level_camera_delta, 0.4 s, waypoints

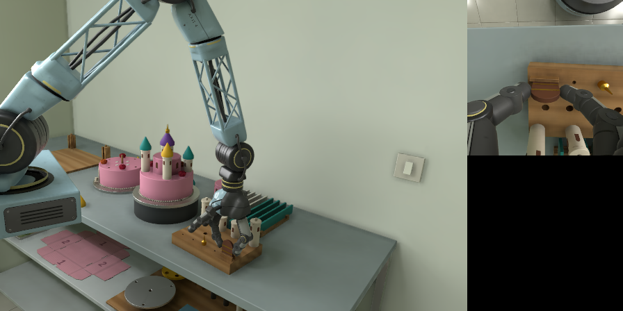R 22 578 995, 0 100 0, -76 0 65, 38, tips 0 -32 176, 30 125 157, 0 30 178, -30 125 157. Base. Camera 658, 2 29 96, 100 -6 0

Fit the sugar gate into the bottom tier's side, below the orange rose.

R500500500500500500482t500518494i500487510m500472490r500487510
